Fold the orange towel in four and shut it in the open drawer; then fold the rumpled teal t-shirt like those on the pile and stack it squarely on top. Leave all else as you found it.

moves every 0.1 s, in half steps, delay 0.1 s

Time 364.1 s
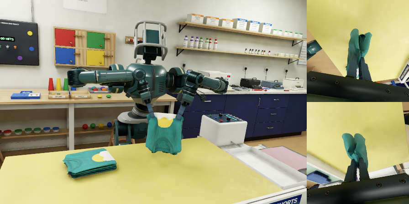C514 R505583515538591485506514599008e409543519 L535584513469594489494487401007e602547573

R483492509499526501500 L480490481497526500500
R485492507500526500500e496482504 L480490481499526499500
R483492506500528500500 L478492479499526499500
R482494507499528501500 L477492481497526500500
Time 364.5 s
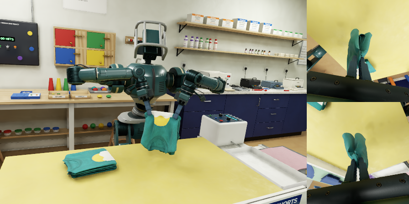C514 R501581517534591477526515596008e408539520 L530582509468594494474485404007e595546568

R482496507499526501500 L476494482497526500500
R483496506497526500500 L474496484499528499500
R485496505497526500500 L474496484499528499500
R485496505500526500500 L473496482497526500500
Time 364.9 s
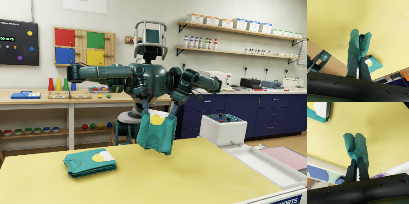C514 R497580518529591469544516588008e408538520 L525581505467594500455484412007e588545563

R485498505500528500500 L470496482500526500500
R483498503499526501500 L468498481500526500500
R483498503499526501500 L467498482497526500500
R483498503499526499500 L467498482497526500500
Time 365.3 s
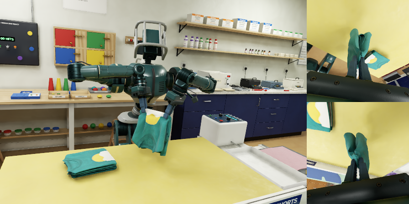C514 R494580519522591464561517578008e409536520 L518580501467594505439483423007e578544558

R483498503499528499500 L464498482499526499500
R483498503499528501500 L461500482500528500500
R483498503499526501500 L463500481500528500500
R484498502499526501500 L464498482497526500500
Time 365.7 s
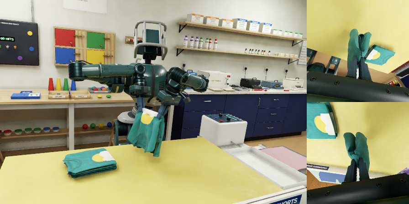C514 R490579520514590459575517563008e411535520 L510580497469594512424483437007e564543554

R484500502500524500500 L463498484497524500500
R489500500500518500500e501490501 L473500488499518499500
R492500500500512500500 L481502493499510499500
hold
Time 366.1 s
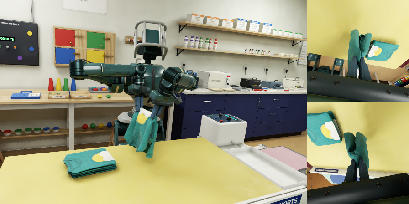C514 R488579520508590457584517552008e412533520 L504580494471595515416483448007e552541553

L499498499500502500500
hold
hold
hold
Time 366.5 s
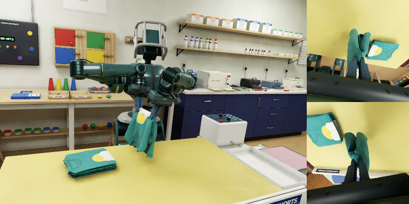C514 R488579520508590457584517552008e412533520 L503580494472595515416483449007e551541553

hold
hold
hold
hold
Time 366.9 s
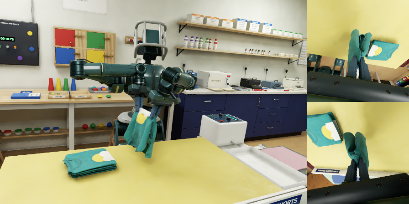C514 R488579520508590457584517552008e412533520 L504580494472595515416483449007e551541553

hold
hold
hold
hold
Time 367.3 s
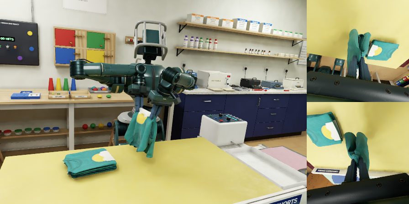C514 R488579520508590457584517552008e412533520 L504580494472595515416483448007e551541553

hold
hold
hold
hold
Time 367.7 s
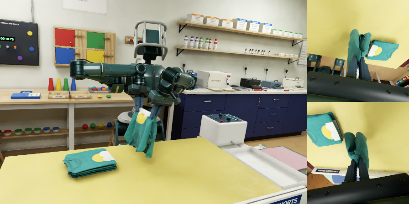C514 R488579520508590457584517552008e412533520 L504580494472595515416483448007e551541553

hold
hold
B500499500
B500496500
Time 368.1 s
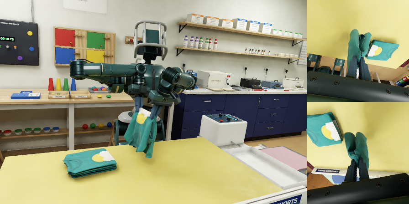C514 R488579520508590457584517552008e412533520 L503580494472595515416483448007e551541553

B500492500
B500488500
B500484500
B500480500
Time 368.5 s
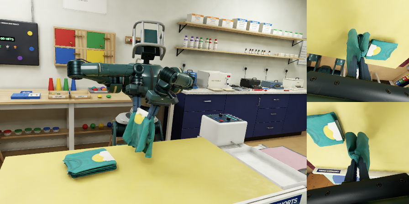C514 R483579518508590457584517552008e407533518 L499580492471595515416483448007e546541551

B500477500
B500475500
B500472500
B500470500
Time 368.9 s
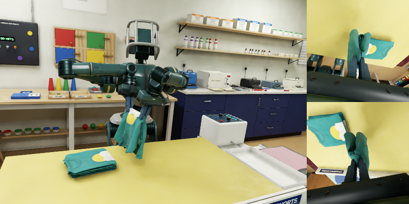C514 R473579514508590457584517552008e397533514 L489580488471595515416483448007e536541547

B500468500
B500465500
B500464501
B500463501
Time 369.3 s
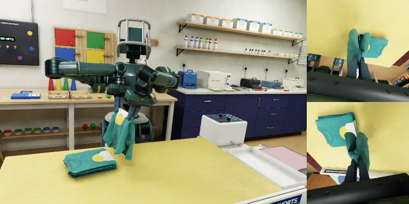C514 R459579509508590457584517552008e383533509 L475580483472595515416483448007e522541542

B500462500
B500462500
B500462500
B500462500
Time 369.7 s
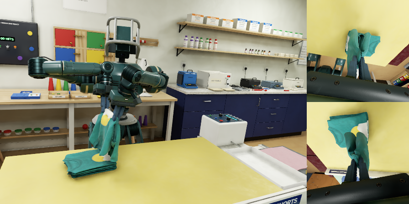C514 R443579503508590457584517552008e368533503 L459580477472595515416483448007e507541536

B500462500
B500463500
B500465500
B500467500
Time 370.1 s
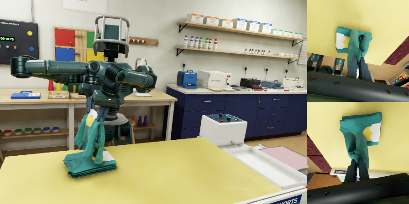C514 R430579498508590457584517552008e356533498 L446580472472595515416483448007e495541532

B500469500
B500471500
B500474501
B500477501
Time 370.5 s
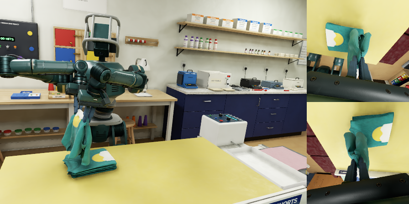C514 R416579493508590457584517552008e341533492 L432580467472595515416483448007e480541526

B500480500
B500483500
B500487500
B500490500
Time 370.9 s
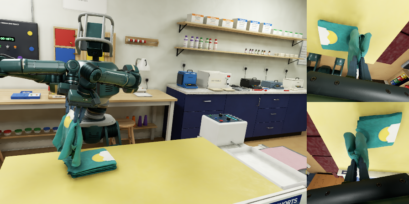C514 R410579490508590457584517552008e335533490 L426580464472595515416483448007e474541524

B500494500
hold
hold
hold
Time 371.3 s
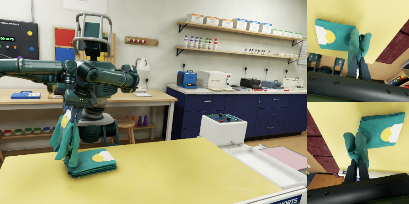C514 R408579489508590457584517552008e332533489 L424580464472595515416483448007e471541523

hold
hold
hold
hold
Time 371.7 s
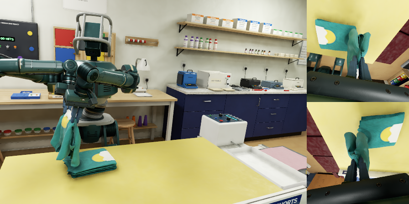C514 R408579489508590457584517552008e332533489 L424580464472595515416483448007e471541523

hold
hold
hold
hold
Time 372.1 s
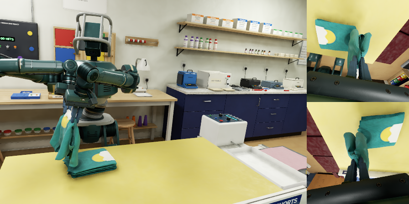C514 R408579489508590457584517552008e332533489 L424580464472595515416483448007e471541523

hold
hold
hold
hold
